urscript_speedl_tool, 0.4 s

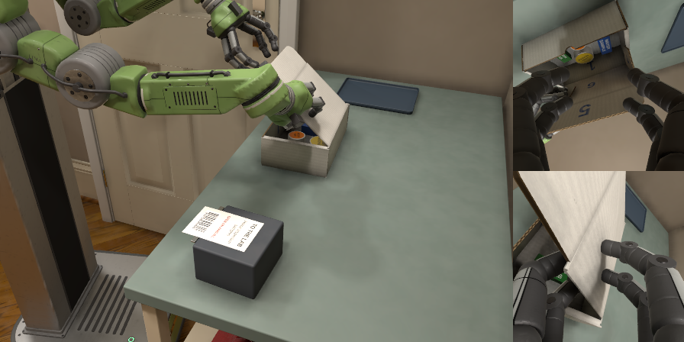R 104 466 944, 38 51 77, 78 -62 2, 4, tips 18 -11 144, 18 9 142, -18 9 143, -18 -8 146. L 10 408 1101, 64 72 -26, 59 -25 76, 60, tips 19 38 147, 18 -38 146, -18 -38 147, -18 37 146. Base. Camera 597, 0 55 83, 100 0 0

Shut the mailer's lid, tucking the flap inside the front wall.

speedl(in_tool([0.000, 0.000, 0.000, 0.00, 0.00, 0.00]), a=5) # right
rq_move(255) # right
set_thumb([0.000, 0.000, 0.000]) # right
set_index([0.000, 0.000, 0.000]) # right
set_middle([0.000, 0.003, 0.003]) # right
set_ring([0.000, 0.002, -0.004]) # right
speedl(in_tool([-0.101, 0.027, -0.039, 0.05, 0.07, 1.35]), a=5) # left
rq_move(134) # left
set_thumb([0.000, 0.000, 0.000]) # left
set_index([0.000, 0.000, 0.000]) # left
set_middle([0.000, 0.000, 0.000]) # left
set_ring([0.000, 0.000, 0.000]) # left
set_base([0.000, 0.000, 0.000])
